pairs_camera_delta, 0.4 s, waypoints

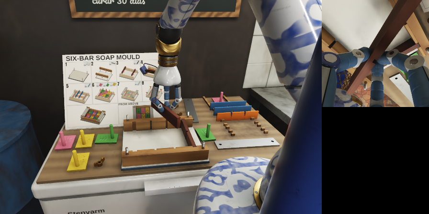R 17 1 717, -3 89 46, 87 -21 45, 5, tips 0 -15 145, 5 7 143, -5 7 142. Base. Camera 1336, 1 -89 -46

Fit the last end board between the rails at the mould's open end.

position x=-85 y=+23 z=-22 rotation rx=-1.0 ry=+16.0 rz=+9.1 grip=+19 thumb thumb_x=+0 thumb_y=+27 thumb_z=-18 index index_x=-26 index_y=-19 index_z=-25 middle middle_x=+26 middle_y=-18 middle_z=-24 | base forward=+0 left=+1 turn_left=+0.0
